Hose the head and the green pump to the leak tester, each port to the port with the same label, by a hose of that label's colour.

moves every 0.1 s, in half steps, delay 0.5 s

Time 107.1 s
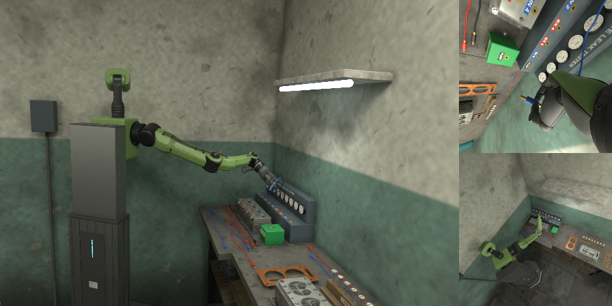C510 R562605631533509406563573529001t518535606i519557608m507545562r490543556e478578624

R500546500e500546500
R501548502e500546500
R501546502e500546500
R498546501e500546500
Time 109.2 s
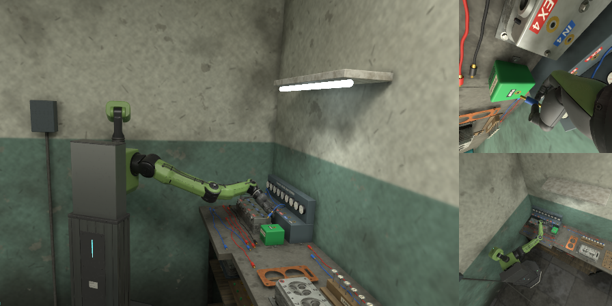C510 R562642631532509406563573529001t518535606i519556608m507545562r490543556e478614624

hold
R495486526507498497500
R492472555515494494500
R486460589522486491500
R481458609526480490500
R479462622529474486500
R478472623529468486500
R476488625527464487500
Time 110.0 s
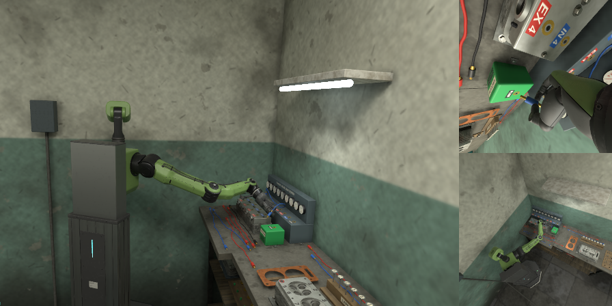C510 R562640636534513407563570533001t518535606i519556608m507545562r490543556e478614625

R476502624525460488500
R473516622525458488500
R471524621524458490500
R470526619525458492500
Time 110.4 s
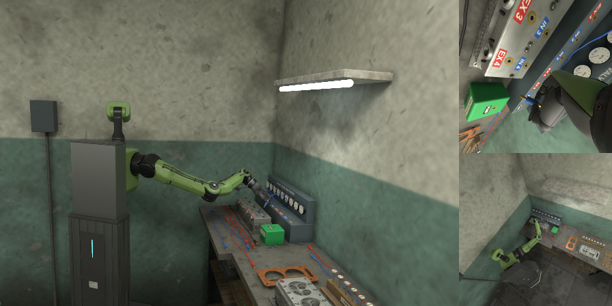C510 R558633660551526418561556556001t518535606i519556608m507545562r490543556e477615630

R471524621526458494500
R471518621526460494500
R471512623528462495500
R476512624528466495500
